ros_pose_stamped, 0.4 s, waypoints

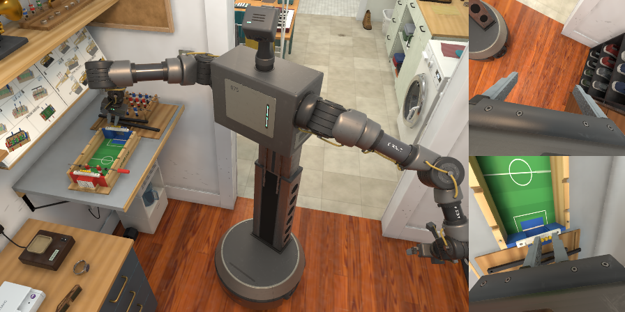R 292 -702 1094, 17 -34 -93, 52 -77 38, 22. L -67 710 902, -41 -17 -90, -54 84 9, 110. Base. Camera 893 562 2074, -55 -46 -70, -63 78 -2
right_pose: {position: {x: 0.2917, y: -0.7025, z: 1.0937}, orientation: {x: 0.939, y: 0.284, z: 0.034, w: 0.190}}
right_gripper: {position: 0.0220}
left_pose: {position: {x: -0.0671, y: 0.7098, z: 0.9024}, orientation: {x: 0.286, y: -0.931, z: 0.021, w: 0.225}}
left_gripper: {position: 0.1100}
base: {forward: 0.0000, left: 0.0000, turn_left: 0.000}

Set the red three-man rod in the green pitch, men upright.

right_pose: {position: {x: 0.2283, y: -0.7420, z: 1.0938}, orientation: {x: 0.981, y: 0.055, z: 0.046, w: 0.178}}
left_pose: {position: {x: -0.0671, y: 0.7100, z: 0.9022}, orientation: {x: 0.286, y: -0.931, z: 0.021, w: 0.225}}
